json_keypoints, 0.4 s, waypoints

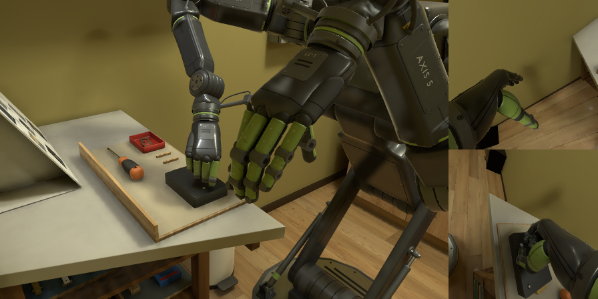R 419 -98 33, 0 0 -100, 60 80 0, 4, tips 18 33 106, 18 61 108, 6 43 74, -10 40 66, -21 40 59. L 558 225 265, 0 0 -100, -100 0 0, 96, tips 15 12 123, 21 -106 124, 4 -106 125, -13 -107 122, -28 -104 102. Base. Camera 833 483 470, -55 -71 -44, -80 60 2
{"right": {"points": [418.8, -98.1, 152.9, 412.2, -107.4, 32.9, 426.5, -88.2, 33.0], "thumb": [17.7, 33.2, 106.2], "index": [18.3, 60.9, 108.2], "middle": [6.5, 43.2, 73.8], "ring": [-9.8, 39.9, 65.9], "little": [-21.5, 39.9, 58.6]}, "left": {"points": [558.1, 225.1, 384.8, 499.8, 225.1, 264.9, 615.8, 225.2, 264.6], "thumb": [15.0, 12.0, 123.1], "index": [21.1, -105.6, 124.2], "middle": [4.0, -106.2, 125.3], "ring": [-12.5, -106.9, 121.5], "little": [-28.1, -104.4, 102.2]}, "base": [0.0, 0.0, 0.000]}

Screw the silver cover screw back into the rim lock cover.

{"right": {"points": [419.4, -99.3, 152.0, 413.6, -105.9, 31.9, 425.5, -89.9, 32.1], "thumb": [17.7, 36.9, 106.3], "index": [19.3, 53.2, 107.8], "middle": [6.5, 43.3, 74.0], "ring": [-9.8, 39.9, 66.2], "little": [-21.6, 39.2, 59.9]}, "left": {"points": [558.3, 225.4, 384.6, 500.0, 225.6, 264.8, 616.0, 225.6, 264.5]}, "base": [0.0, 0.1, 0.000]}
